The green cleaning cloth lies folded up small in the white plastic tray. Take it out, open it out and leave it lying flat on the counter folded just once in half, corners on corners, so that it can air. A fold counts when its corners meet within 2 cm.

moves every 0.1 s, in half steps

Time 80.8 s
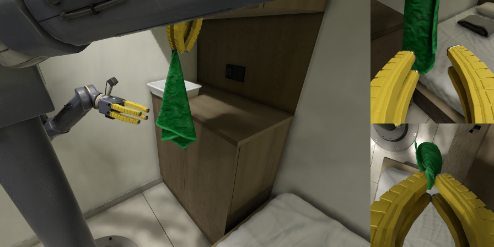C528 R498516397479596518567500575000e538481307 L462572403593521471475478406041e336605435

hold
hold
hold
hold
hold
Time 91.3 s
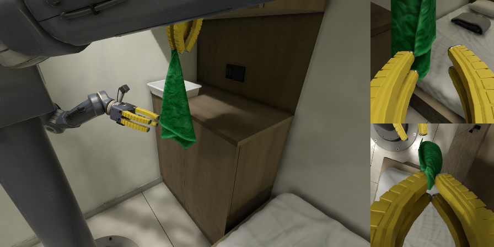C528 R498516397479596518567500575000e538481307 L471579400591521464468478408043e344600450

hold
hold
hold
hold
hold
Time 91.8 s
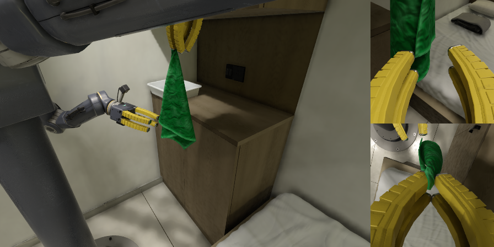C528 R498516397479596518567500575000e538481307 L471579400591521464468478408043e344600450

hold
hold
hold
hold
hold
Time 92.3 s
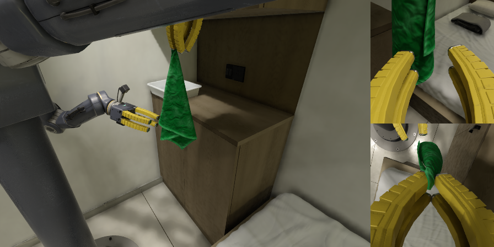C528 R498516397479596518567500575000e538481307 L471579400591521464468478408043e344600450

L504500498
L510500498
L517500495
L524502494
L525502493
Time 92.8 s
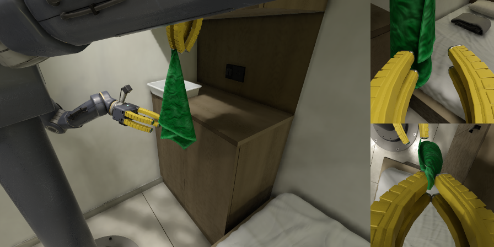C528 R498516397479596518567500575000e538481307 L475579399591521464468478408043e347600450

L524502494e527494506
L520500496e523492512
L514500498e517492514
hold
L502500499
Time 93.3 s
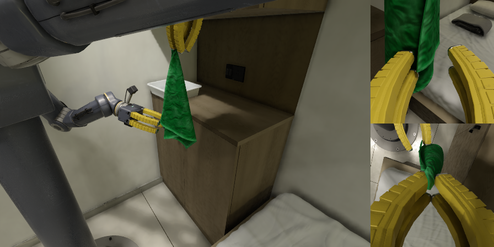C528 R498516397479596518567500575000e538481307 L479579398591521464468478408043e352598452

hold
hold
hold
hold
hold
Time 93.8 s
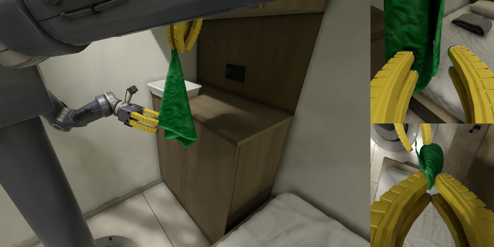C528 R498516397479596518567500575000e538481307 L479579398591521464468478408043e352598452

hold
hold
hold
hold
hold
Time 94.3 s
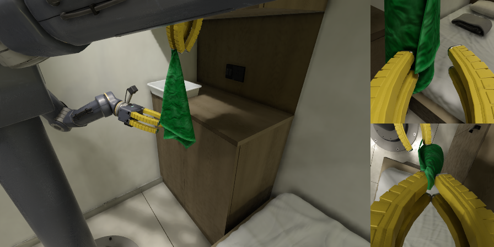C528 R498516397479596518567500575000e538481307 L479579398591521464468478408043e352598452

hold
hold
hold
hold
hold
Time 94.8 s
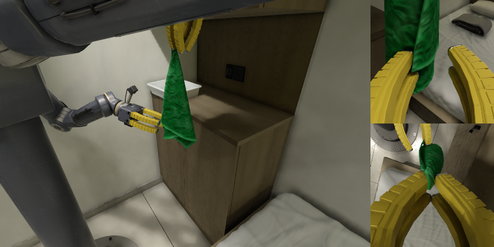C528 R498516397479596518567500575000e538481307 L479579398591521464468478408043e352598452

hold
hold
hold
hold
hold
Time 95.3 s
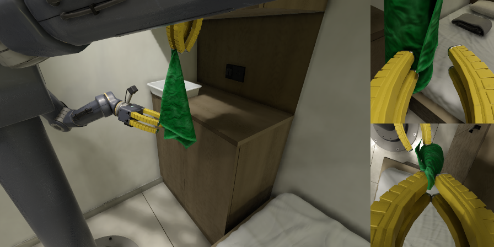C528 R498516397479596518567500575000e538481307 L479579398591521464468478408043e352598452

hold
hold
hold
hold
hold
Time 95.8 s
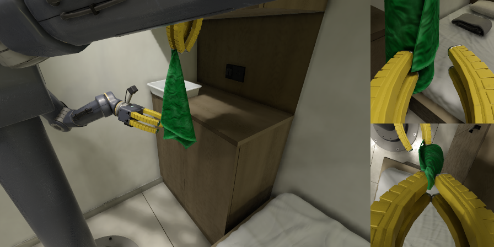C528 R498516397479596518567500575000e538481307 L479579398591521464468478408043e352598452

hold
hold
hold
hold
hold
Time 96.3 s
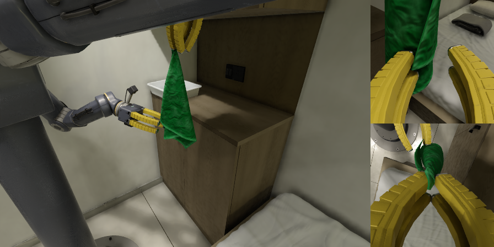C528 R498516397479596518567500575000e538481307 L479579398591521464468478408043e352598452

hold
hold
L501500497500500500479
L503498497500500500460
L503498497500500500460
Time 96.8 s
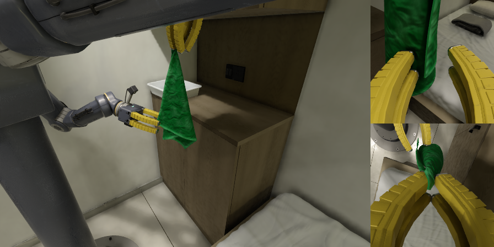C528 R498516397479596518567500575000e538481307 L480579397591521464468478408043e352598451

L501498497500500500460
L501500497500500500460
hold
hold
hold
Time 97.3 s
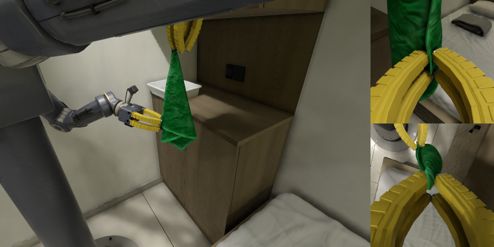C528 R498516397479596518567500575000e538481307 L480579397591521464468478408001e353598451

hold
hold
hold
hold
hold
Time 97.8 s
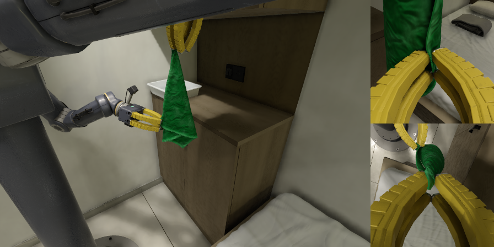C528 R498516397479596518567500575000e538481307 L480579397591521464468478408000e353598451

hold
hold
hold
hold
hold
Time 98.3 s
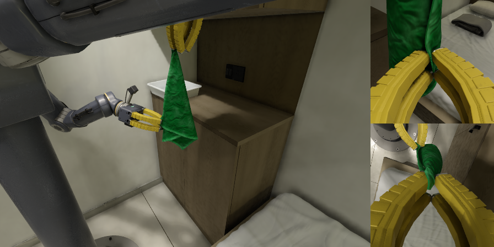C528 R498516397479596518567500575000e538481307 L480579397591521464468478408000e353598451

hold
hold
hold
hold
hold
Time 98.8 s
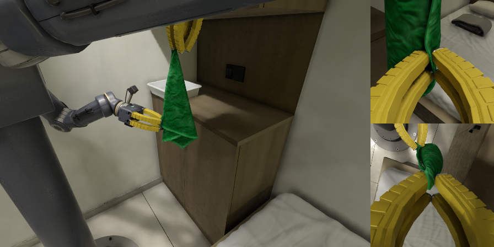C528 R498516397479596518567500575000e538481307 L480579397591521464468478408000e353598451

hold
hold
hold
hold
hold
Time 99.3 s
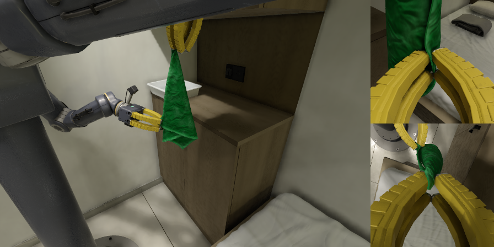C528 R498516397479596518567500575000e538481307 L480579397591521464468478408000e353598451

hold
hold
hold
hold
hold
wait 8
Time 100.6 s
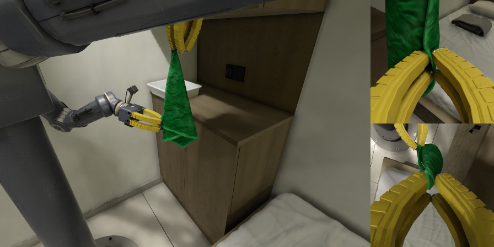C528 R498516397479596518567500575000e538481307 L480579397591521464468478408000e353598451

hold
R502500499500502500500 L500498504
R502502499500506500500 L499498509501498502500
R504504500498514501500 L499496513502496504500
R508506499496520502500 L499494518502496506500
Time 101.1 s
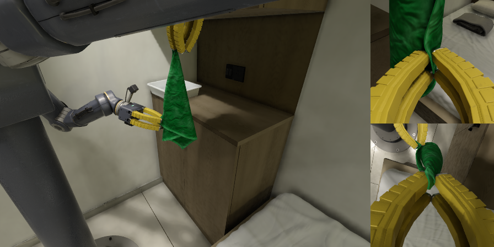C528 R499516397480596519570501571000e538482307 L480578399591522465470478407000e353598451

R511506500497526503500 L498490527503494507500
R513510499497532503500 L497490534505492511500
R514512498495540504500 L497488543507490512500e510494509
R516514497495546504500 L498484551507488512500e513492510
R519516498496552506500 L498480555507486512500
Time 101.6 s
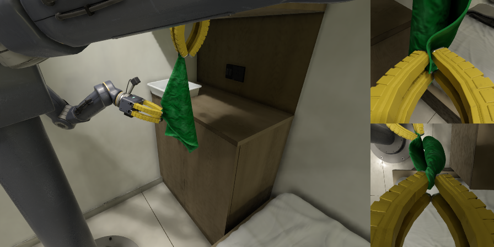C528 R503519396483596521589506545000e537483304 L479575409591532474479480404000e355596455

R521520498496556506500 L497478558508484514500
R521524498496556506500 L498476562508482514500
R521524498497556508500 L498472562508482514500
R520526500498558510500 L500470561507482512500e532482519
R518528501498558510500 L500470561507482512500e533482516
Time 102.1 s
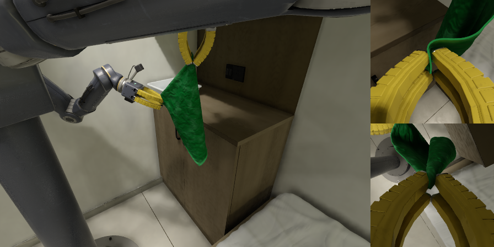C528 R508525396488596525599514493000e536486299 L479568425589544490496486401000e362591461

R517532504498558510500 L501466558509482511500e538478517
R516534506499558509500 L503464558509480511500e542476517
R513534510499556509500 L507464556509480511500e546474515
R512532512500556511500 L509464551508482509500e547474513
R512532517501556513500 L510464550510480509500e549474507
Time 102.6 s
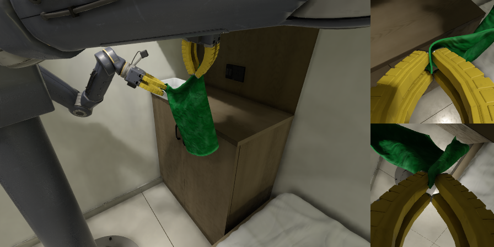C528 R512534398494595529580522444000e535488297 L480559440585553509514494401000e372585465

R510534518503556512500 L512464547510480509500e549474503
R506532519502554510500 L511466541509482507500e546476500
R506526519502548510500 L511468537509482505500e542480497
R505522517502542510500 L511474530509484505500e537482495
R504518515503536507500 L510478524508488503500e530486494
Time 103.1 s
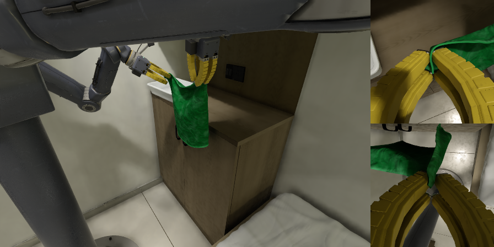C528 R514542403498595532543530415000e536489300 L483550451578556527530503405000e384579466

R502514514502528506500 L507484521505490502500
R501512513502522506500e502494510 L506488515504492500500
R501508508502516504500 L504492509504494500500
R501504506501510502500 L502494506503496501500
hold
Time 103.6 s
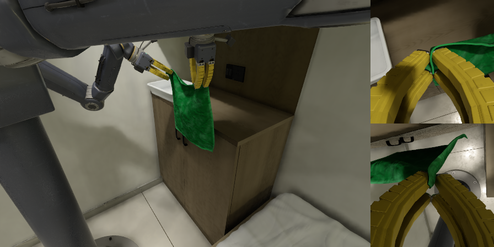C528 R514545406501594534525533409000e537489303 L484547455576556534536507407000e388577465

hold
L500500500
hold
hold
hold
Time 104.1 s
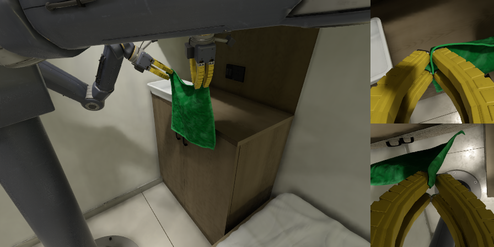C528 R514545406501594534525533409000e537489303 L484547455576556534536507407000e388577465

hold
hold
hold
hold
hold
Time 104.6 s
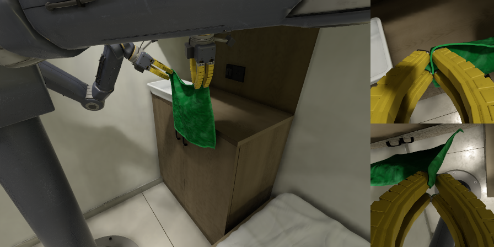C528 R514545406501594534525533409000e537489303 L484547455576556534536507407000e388577465

hold
hold
hold
hold
hold
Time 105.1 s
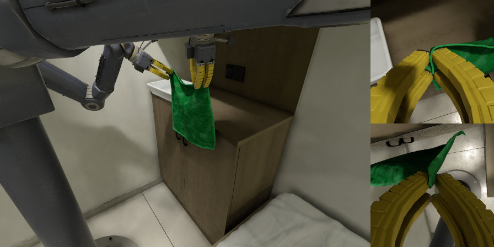C528 R514545406501594534525533409000e537489303 L484547455576556534536507407000e388577465

hold
hold
hold
hold
hold
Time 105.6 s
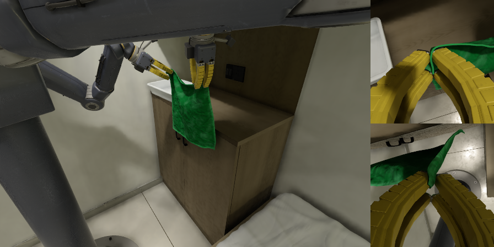C528 R514545406501594534525533409000e537489303 L484547455576556534536507407000e388577465

hold
hold
hold
hold
hold
hold
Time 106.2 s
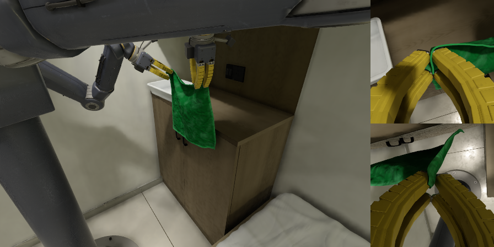C528 R514545406501594534525533409000e537489303 L484547455576556534536507407000e388577465

hold
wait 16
R505500502502500499500 L503500503
R509500505504502498500 L509500505502500499500
R515500509507504497500 L515500511504500498500
R522500515513504494500 L522500517504500498500
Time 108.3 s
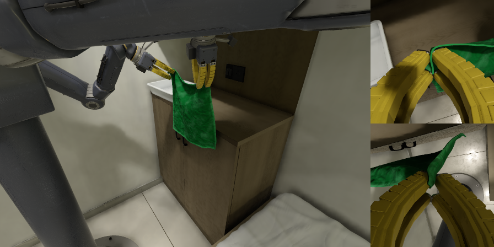C528 R517545407503593538524536410000e537489302 L487547456576555535537509407000e388576466

R533500521517506493500 L531500522505502496500
R539502525520508491500 L537500526507502495500
R546502531522508491500 L541500530509500496500
R551500533526510489500 L548498532510500493500
R552500534527512486500 L552498534510502493500e505476522
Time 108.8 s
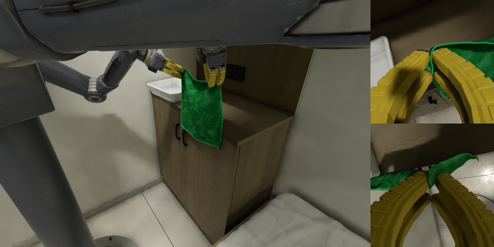C528 R529545415514583554521551417000e536493299 L498547464578549539537514408000e389569472

R552500534528512484500 L550500535508502494500
R552500536528512484500 L550498535508502494500
R555500537530514483500 L552500534511502495500
R553498538530516483500 L552498534511502495500
R555498537529516481500 L552498534508502494500
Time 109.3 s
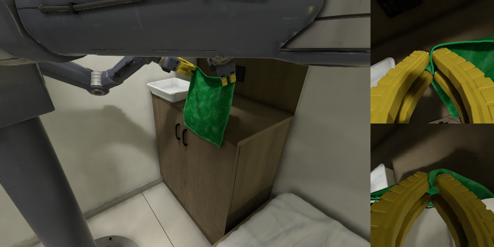C528 R543545425533564570520567429000e536497299 L512547473581542541536520409000e393562477

R553498538525514483500 L552498534507502495500
R552500536524512485500e508510523 L552500534507502495500
R552500536521512489500 L551500533505502496500
R552498536518510490500 L549500533506502498500e523476499
R552500536512508493500 L550500535
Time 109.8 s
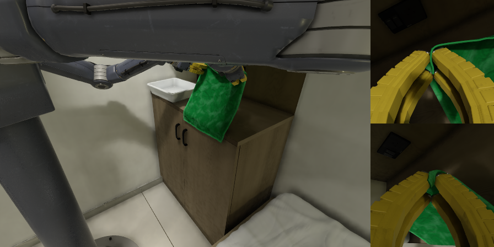C528 R557545435547546576522577440000e538500305 L526547483582538543536524410000e398554479

R550502535508508494500 L550500535501500497500
R547504534507508495500 L549502533
R546508532506506498500 L546508531
R545514529502504499500 L543516529501502502500
R540522528500504500500 L540522527502502504500
